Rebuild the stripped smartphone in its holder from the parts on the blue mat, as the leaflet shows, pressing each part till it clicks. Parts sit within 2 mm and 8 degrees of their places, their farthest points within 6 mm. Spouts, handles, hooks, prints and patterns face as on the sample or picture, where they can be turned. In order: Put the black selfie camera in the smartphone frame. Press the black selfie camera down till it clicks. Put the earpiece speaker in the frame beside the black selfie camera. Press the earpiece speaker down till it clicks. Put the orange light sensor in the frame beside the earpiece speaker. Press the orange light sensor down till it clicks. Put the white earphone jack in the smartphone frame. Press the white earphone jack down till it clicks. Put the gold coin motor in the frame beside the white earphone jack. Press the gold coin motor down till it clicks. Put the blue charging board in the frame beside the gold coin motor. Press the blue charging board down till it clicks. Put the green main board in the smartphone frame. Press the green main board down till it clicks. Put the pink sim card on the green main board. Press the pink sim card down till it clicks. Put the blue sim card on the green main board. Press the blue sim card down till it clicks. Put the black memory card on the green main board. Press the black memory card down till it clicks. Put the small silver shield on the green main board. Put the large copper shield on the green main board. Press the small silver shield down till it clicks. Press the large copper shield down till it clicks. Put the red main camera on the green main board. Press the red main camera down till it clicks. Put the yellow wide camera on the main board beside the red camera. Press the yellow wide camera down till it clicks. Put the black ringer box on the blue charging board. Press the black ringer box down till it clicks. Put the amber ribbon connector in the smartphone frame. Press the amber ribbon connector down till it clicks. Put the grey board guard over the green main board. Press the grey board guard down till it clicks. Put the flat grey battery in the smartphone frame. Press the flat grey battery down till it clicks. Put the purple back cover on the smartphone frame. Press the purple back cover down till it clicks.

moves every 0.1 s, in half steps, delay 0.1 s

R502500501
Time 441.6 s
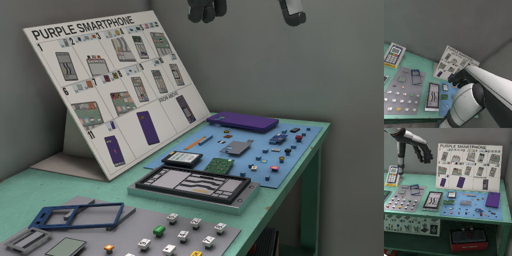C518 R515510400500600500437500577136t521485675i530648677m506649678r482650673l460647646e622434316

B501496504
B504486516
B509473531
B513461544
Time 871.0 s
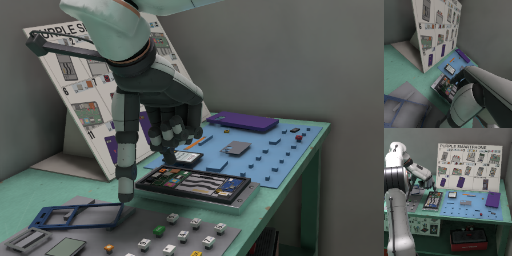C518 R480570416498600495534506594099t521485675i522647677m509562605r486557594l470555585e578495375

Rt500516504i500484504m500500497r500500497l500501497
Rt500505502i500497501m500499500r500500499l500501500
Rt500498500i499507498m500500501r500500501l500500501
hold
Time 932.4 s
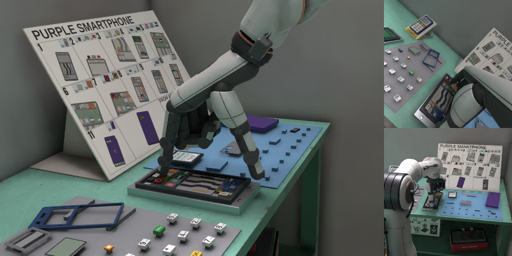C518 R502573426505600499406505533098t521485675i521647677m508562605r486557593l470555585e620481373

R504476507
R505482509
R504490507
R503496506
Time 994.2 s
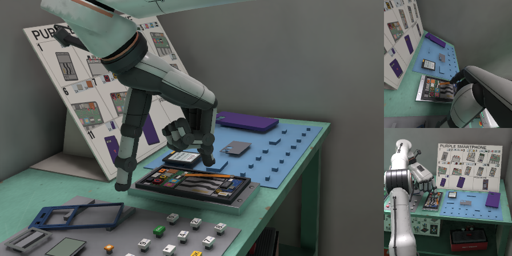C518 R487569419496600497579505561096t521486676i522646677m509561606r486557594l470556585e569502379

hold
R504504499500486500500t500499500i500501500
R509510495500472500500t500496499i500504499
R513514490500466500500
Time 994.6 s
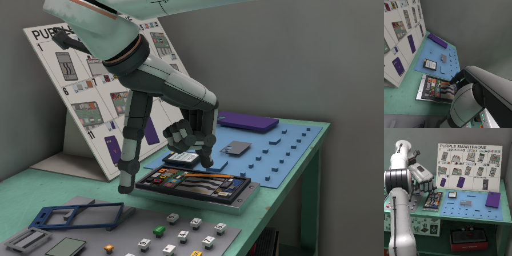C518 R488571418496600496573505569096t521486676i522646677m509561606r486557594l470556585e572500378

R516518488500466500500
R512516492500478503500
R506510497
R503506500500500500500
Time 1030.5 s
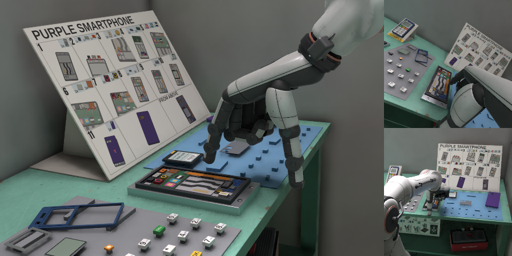C518 R520572424488599496417493555094t522488676i521645677m508561605r486557594l470555585e641483360

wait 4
R500500500
hold
hold
R501498510t500505501i500494501
R504496518t500510501i500489501
R502496528t500513500i500486500
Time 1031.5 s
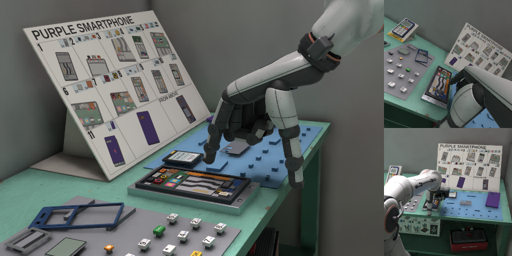C518 R520572424489599496417493555092t522489676i521643678m508561605r486557594l470555585e641482360

R501498535t500510500i500489500
R501500538t500509500i500489500
R502500540497500500500t500511500i500488500
R501500538t500510500i500489500
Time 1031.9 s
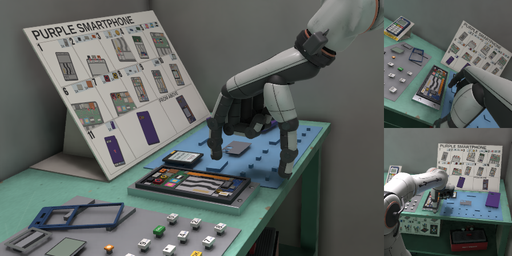C518 R520572432489599495417493555067t522504677i521625678m508561605r486557594l470555585e635482362

R501500538t500509500i500489497
R501500538t500509499i500488488
R499500540t500509496i501488482
R498498538500500500500t500509492i502491482
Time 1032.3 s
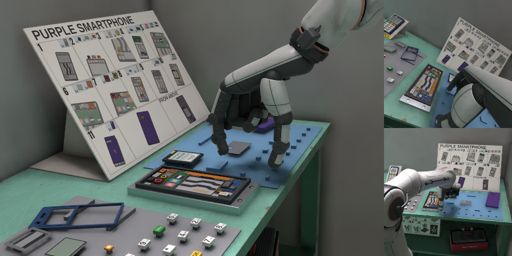C518 R520572441489599494417494555046t522517676i522607670m508561605r486557594l470555585e630481365

R499498537t500510485i501497491
R501498538t501508485i501498496
R501500538499502499500
R499500537t500503494
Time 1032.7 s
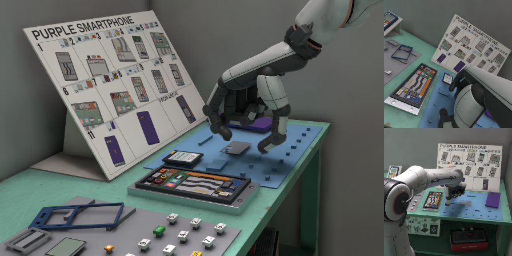C518 R519571449489599493417495555030t523530660i523601657m508561605r486557594l470555585e625481370

R499500540t499504500i500495498m500500499r500500498l500500499
R501500538500500500500t500500499i499500500m500500501r499500500l501500500
R499498537t500502500i500498499m501500500r500500499l500500499
R499500537500500500500t501500496i499503501m500500501r500500501l500500501
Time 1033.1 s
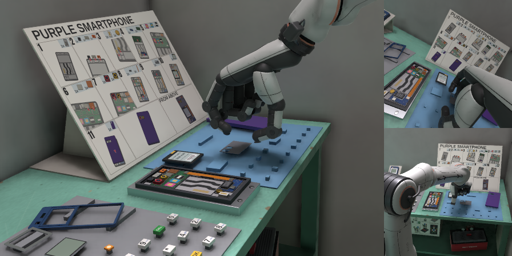C518 R519572458490599492417496556027t522532658i524599656m508561605r486557593l470555584e621481375

R501500538
R501502538500500500500i500502501
R499502537
R499506537
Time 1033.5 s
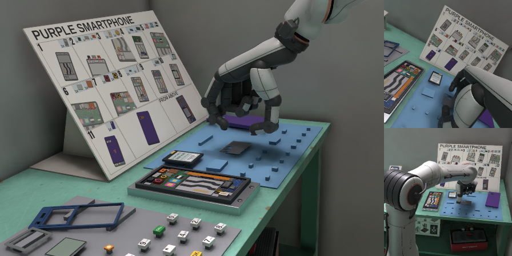C518 R519572466490599492417497555027t523533654i523601656m508561605r486557594l470555585e617482381

R501508535500500500500
R501514533
R501518530500502500500
R500518517
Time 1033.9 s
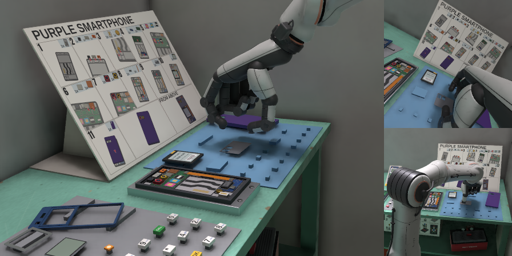C518 R519574473491599491417497555027t523533654i524601656m508561605r486557594l470555585e614483385

R500516508500500500500
R501510501
hold
hold
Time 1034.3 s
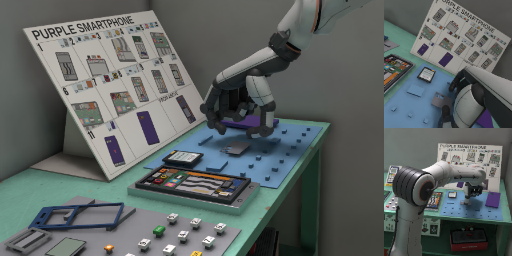C518 R518578476491599491417498555027t523533654i524601656m508561605r486557594l470555585e612484388

hold
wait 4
R501496499
hold
hold
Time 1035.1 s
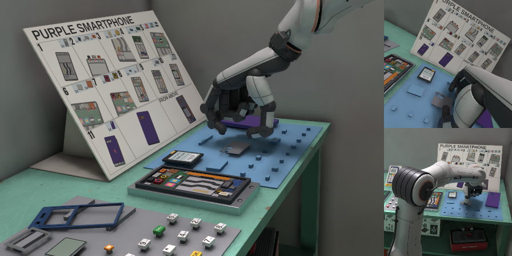C518 R519578476491599491417497556027t523533654i524601656m508561605r486557594l470555585e613484388

hold
R500514497
R502528496
R502528496499500501500
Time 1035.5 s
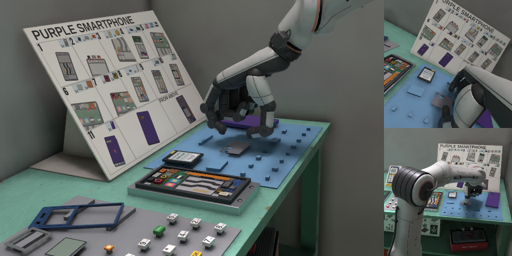C518 R518580475491599491417498556027t523533654i524601656m508561605r486557594l470555585e612484388

R501516499
R501508499
R501504499
R500502500
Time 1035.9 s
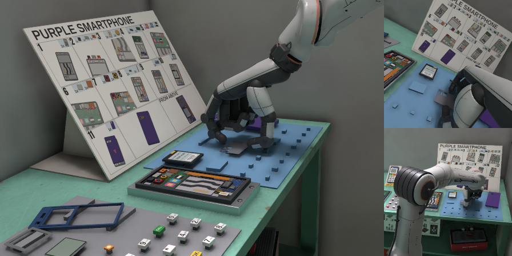C518 R519583475490599490417497556027t523533654i524601656m508561605r486557594l470555585e612484389

hold
hold
Rt501505500i500497500
Rt501507500i501492500
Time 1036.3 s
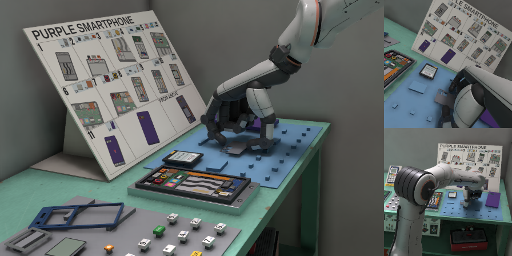C518 R518584475490599490417497556027t523533654i524601656m508561605r486557594l470555585e611484389

Ri500495500
Ri500495500
Rt500502500i500496500
R501498499t499497500i500499499
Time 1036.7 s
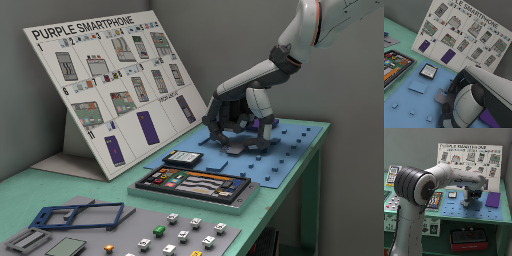C518 R518584475490599490417497556018t524539655i524595657m508561605r486557594l470555585e612484389

Rt500500499i501497498m500501498r500501498l500500498
Rt500501499i501497498m501500495r500500496l501500496
Rt501504499i501496499r500500496l501501496
Rm500500495r500500496l501501496
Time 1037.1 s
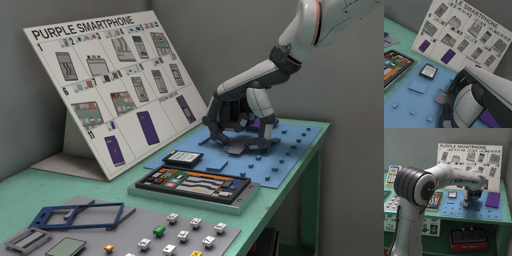C518 R518584475490599490417497556019t524538654i525593656m509562602r486557591l470556582e612484389

Rm500500495r500500496l501501496
Ri500496499r500500496
Rm500500496r500501496l500501497
Rm500500496r500501496l500501497
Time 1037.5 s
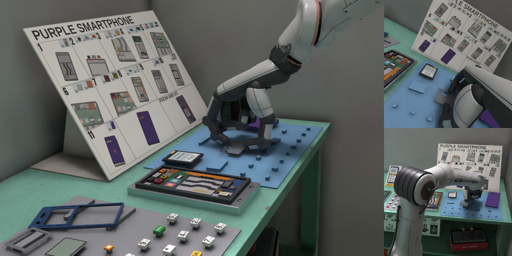C518 R518584475490599490417497556018t524538654i524593656m509562596r486557586l470557577e612484389

R501492499
R499482499m500501497r499501497l500501498
R493464493
R485454481
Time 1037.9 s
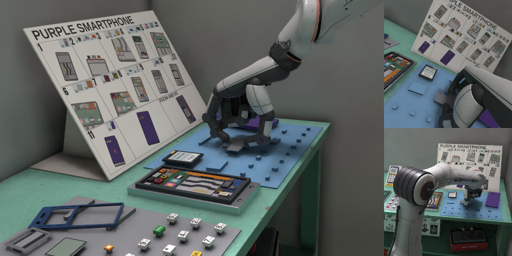C518 R518581475490599490417497556018t524538654i524593656m509562592r486558582l470558575e612484389

R467454457500498500500m500501500r500502499
R451466434
R441482418
R440492414500498500500
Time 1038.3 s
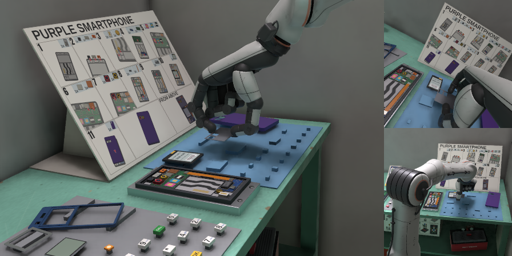C518 R509573464490599490417497555019t524538654i524593656m509563592r486560581l469559574e613483384

R441498418
R440498417500496500500
R445502422
R448506428
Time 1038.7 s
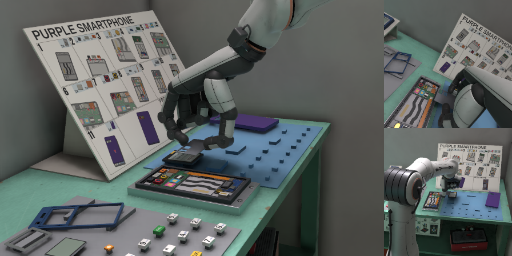C518 R496573446492599491415498553019t524538654i524593656m509563592r486560581l469559574e613482380

R459512442
R470518457
R485518476500498503500
R495514489
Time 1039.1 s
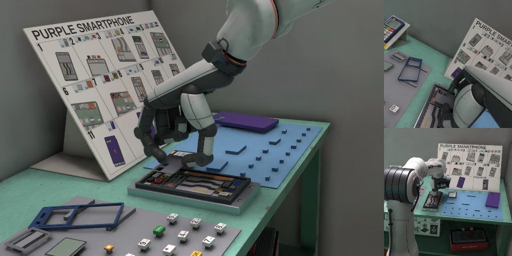C518 R488576434492599491415498553019t524538654i524593656m509563592r486560581l469559574e610483378

R500506497
hold
hold
hold
hold
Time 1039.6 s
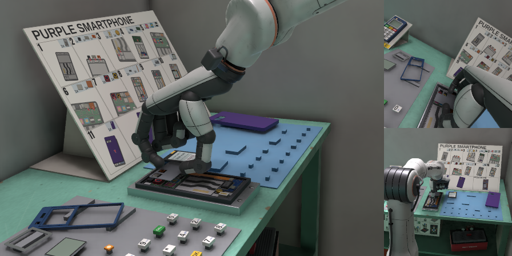C518 R487578434491599491415497553019t524538654i524593656m509563592r486560581l469559574e609483378

hold
hold
R501498501
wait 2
R503498500
hold
R503500500
R503504500496496501500
R504510502494494503500
R503512503496496501500
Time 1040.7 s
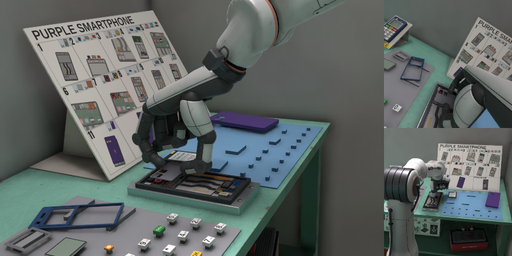C518 R487578434490599489414497551019t524538654i524593656m509563592r486560581l469559574e609483379

R503510500
hold
R503500500
hold
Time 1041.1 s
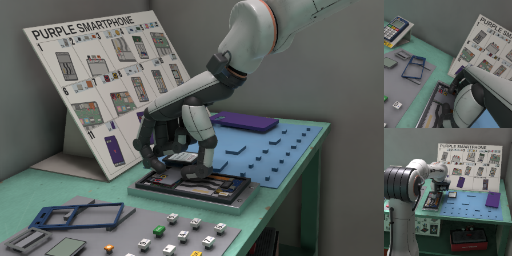C518 R487580434490599487413498550018t524538654i524593656m509563592r486560581l469559574e608483380

Ri501496499
R501500499t499502499i500498499m500499503r500499502l501499502
Rt499498500i499503500m500499508r500496505l501497504
Rt499496500i499506500m500500509r500499507l501498509
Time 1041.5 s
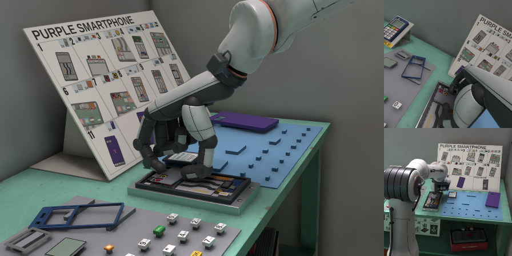C518 R487580434490599487414498550018t524538654i524593656m509563592r486560582l469558575e608483380

Rm500500509r500499506l500498507
Ri500504500m500500507
Ri500502500m500499504r500500503l500500502
Rr500500503l501500502
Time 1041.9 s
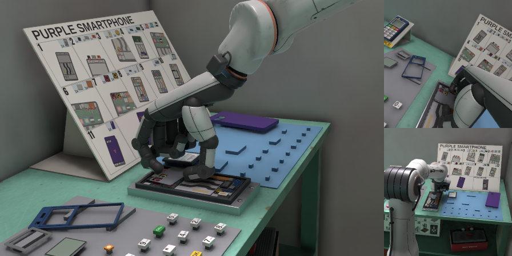C518 R488581434490599487413498550024t523535654i524598656m509562604r486557590l469555583e608483380

Rr500500503
Rr500500503
hold
hold
R503496500
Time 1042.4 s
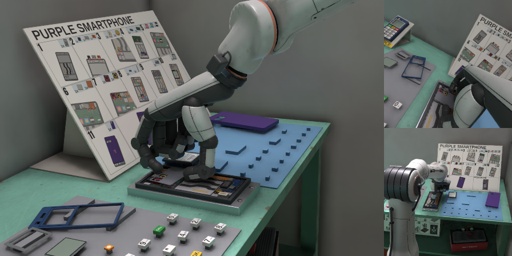C518 R487581434490599488413498550025t523534654i524599656m509562605r486557594l470555585e608483380

R503492500t501504500i500498500
R501490501t501506500i500495500
R500490500
R501494499i500495500
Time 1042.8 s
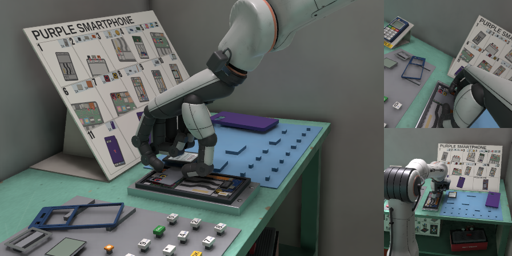C518 R488579434490599488414498550018t524539654i524595656m509562605r486557594l470555585e609483380

R503494500499502501500i501495500
R503494500499504501500t500501500
R503494500499504501500t500502500i501495500
R503494500499504501500t500503500i500495500
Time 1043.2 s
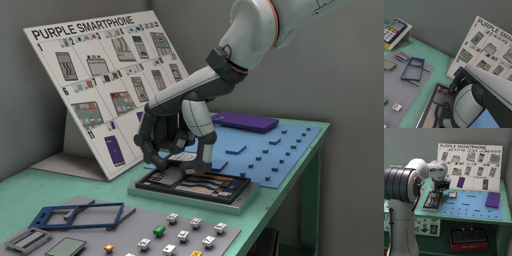C518 R488578434489599487414498552014t524541654i525591656m509562605r486557594l470555585e609483379

R503496500499504501500t500503500i500495500
R503496500499504501500t500503500i500495500
R503494500t500503500i501495500
R503494500499502499500t500503500i501495500
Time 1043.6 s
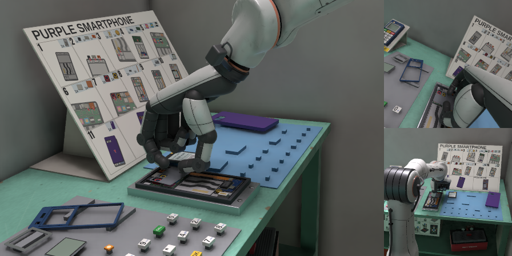C518 R488578434488598486416497554008t525544654i525585657m509562605r486557594l470555585e610483379

R503494500499502499500t500504500i501495500
R500498500500502500500t500504500i500495500
R500498500t500504500i500495500
Rt500504500i500495500
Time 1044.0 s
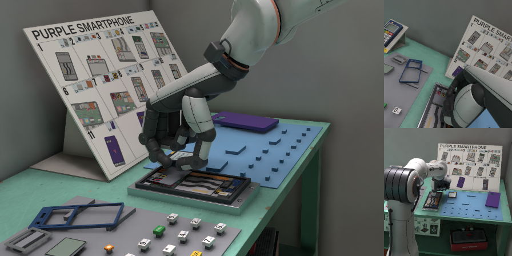C518 R488577434488598486417498556001t525548654i526579657m509562605r486557594l470555585e610483379

R503498500t500504500i501495500
Rt500504500
Rt500504500
Rt500504500i500499500
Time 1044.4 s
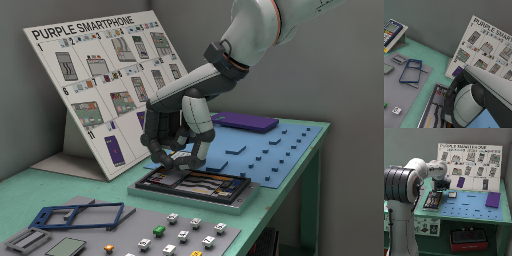C518 R488577434488598486417498555000t525554655i527574657m509562605r486557594l470555585e610483379

Rt500504500
R501496499t500505500
R501488499t500502499i500497499r500500499
R506478494i500497498m500500497r500500496l500501497
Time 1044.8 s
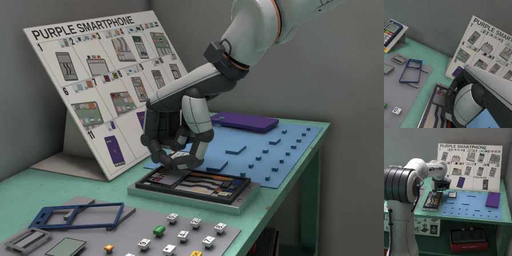C518 R488577434488598486417498555000t524557655i527575658m509562605r486557594l470555585e610483379

R517468478504502499500t500502498m500500496l500500496
R529466461507504496500m500500495r500500496l501500496
R538476450509504495500m500500496r499501496l501501497
R544488447506502494500m500500496l500501497
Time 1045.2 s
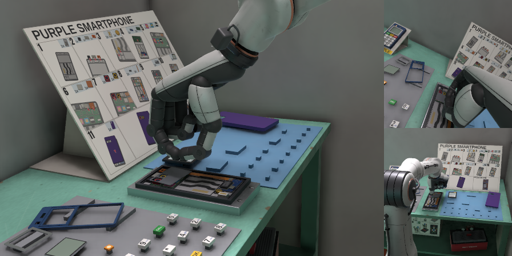C518 R493570427490599491418497557000t524557654i527574657m509562600r486558589l470556580e619481373

R539496454504502496500r499501497l500501498
R530500465504502496500
R520500475t500502499
R513500485
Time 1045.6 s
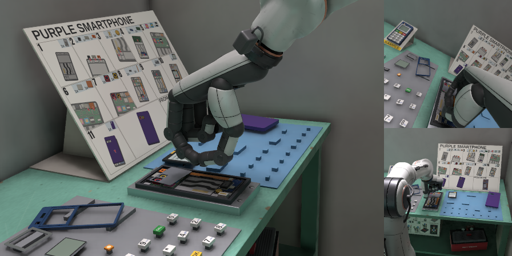C518 R500570420492599494419497559000t524557654i527574657m509562597r486558586l470557578e626481369

R507500493t500501499
Ri500499499
hold
hold
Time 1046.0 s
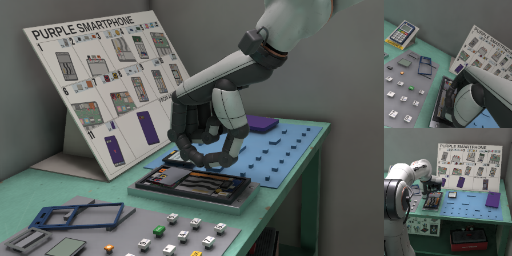C518 R501570418492600494419497558000t524556654i527574657m509562597r486558586l470557578e628481368

hold
Rt500498503i499503505
Rt501473520i495529520m500500503r500500503l500500502
Rt491444523i493560522r500499506l501499505
Rt494436515i497567511m500500503r500499507l501499506
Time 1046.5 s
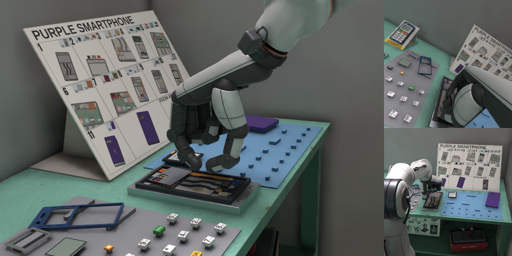C518 R501570418492600494419498558031t523530674i521604677m509562600r486558589l469557580e628481368

Rt500457503m499500506r500499504l501499504
Rt504481497r500500502
Rt503493498
hold
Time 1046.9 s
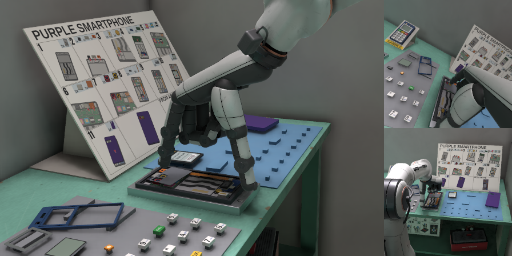C518 R501570418492600494419498558096t522488676i522648676m509562605r486557593l470556584e628481368

hold
hold
R499504496
R499510490
R499516490
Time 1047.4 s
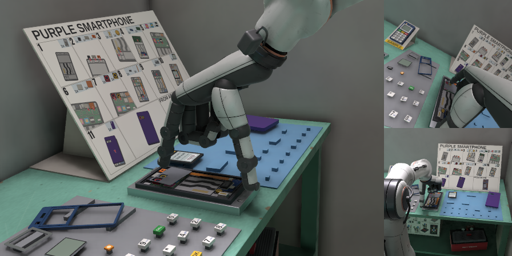C518 R501571417492600494419498558099t522485675i522648676m508562606r486557594l470556584e628481368

R500518494
R500518497
R501514499
R503508500
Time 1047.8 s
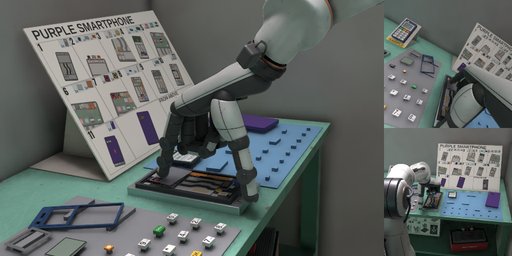C518 R500575416493600494419498558099t522485675i522648676m508562606r486557594l470556584e627481369

hold
hold
hold
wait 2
R503500503500496500500
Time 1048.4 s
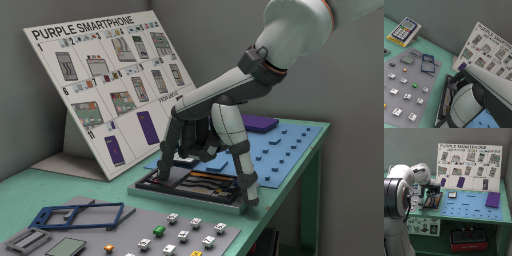C518 R501575416492599494419497558099t522485675i522648676m508562606r486557594l470556584e627481369

R504500504500492500500
R507500504500490500500
R506500503500492500500
R504498502
